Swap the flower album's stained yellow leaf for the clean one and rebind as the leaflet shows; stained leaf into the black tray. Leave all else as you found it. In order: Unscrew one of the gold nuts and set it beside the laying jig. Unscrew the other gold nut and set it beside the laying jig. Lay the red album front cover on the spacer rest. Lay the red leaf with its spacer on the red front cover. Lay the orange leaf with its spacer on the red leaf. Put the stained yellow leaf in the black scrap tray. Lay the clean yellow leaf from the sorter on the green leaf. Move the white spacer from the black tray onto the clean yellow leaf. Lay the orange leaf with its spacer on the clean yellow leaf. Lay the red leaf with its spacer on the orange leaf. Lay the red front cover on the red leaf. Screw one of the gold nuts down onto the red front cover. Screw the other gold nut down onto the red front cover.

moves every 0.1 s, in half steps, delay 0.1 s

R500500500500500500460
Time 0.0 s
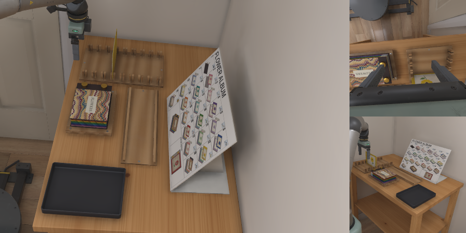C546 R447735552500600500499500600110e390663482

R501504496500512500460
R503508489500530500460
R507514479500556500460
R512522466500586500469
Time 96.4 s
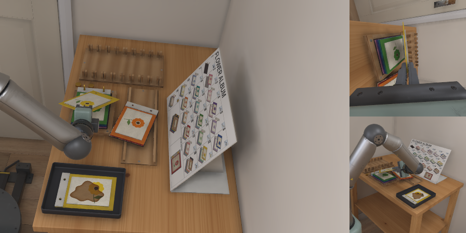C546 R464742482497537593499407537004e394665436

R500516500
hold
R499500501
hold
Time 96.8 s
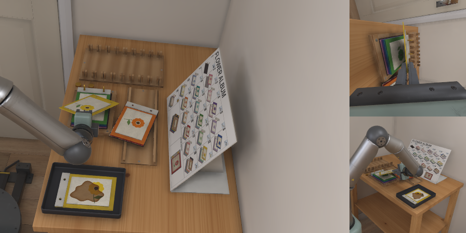C546 R464745482498537593499407537004e396666434

R500500500499500501500
R500500500
R500500500500500500540
R500500500499500499540
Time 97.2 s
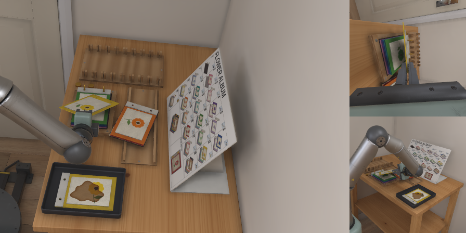C546 R464745482498537593499407537004e396666435

R500500500499500499540
R500500500500500500540
R500500500500500500540
R500500500500500500522
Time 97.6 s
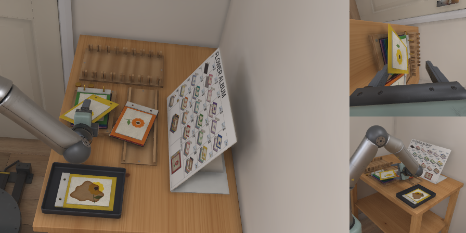C546 R464745482498537593499407537095e396666435

hold
hold
R500508500
R500522503497500500500
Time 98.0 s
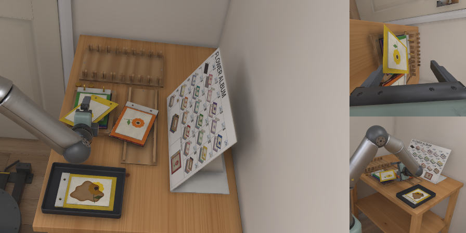C546 R464746482498537593499407537105e396666435

R501530504496500501500
R501534504496500501500
R500530492497500500500
R499522473
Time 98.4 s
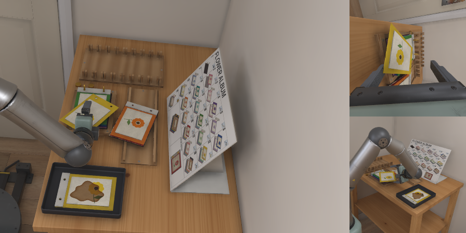C546 R465752482497540592499408540105e398668434

R499502462494500500500
R502478462489500500500
R502456479479508504500
R503442503469520511500
